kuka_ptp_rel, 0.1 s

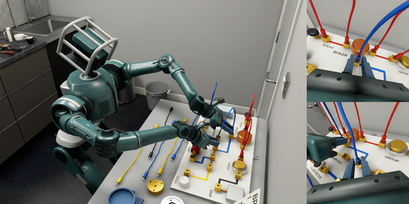R joints 100 28 -104 78 -95 28 19, 673 -34 62, 63 54 -56, 64 -77 -2, 19. L joints 109 9 -124 67 -117 48 84, 727 80 60, 82 6 -58, 8 -100 1, 22. Torso joints 277. Base. Camera 749 -945 844, -32 78 -54, 93 37 -2

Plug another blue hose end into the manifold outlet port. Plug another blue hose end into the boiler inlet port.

R: PTP_REL {A1 0.15, A2 0.04, A3 -0.04, A4 0.16, A5 0.07, A6 0.29, A7 0.00}
R: GRIP(24.0)
L: PTP_REL {A1 0.06, A2 0.05, A3 -0.02, A4 0.19, A5 -0.12, A6 0.04, A7 0.17}
L: GRIP(25.4)
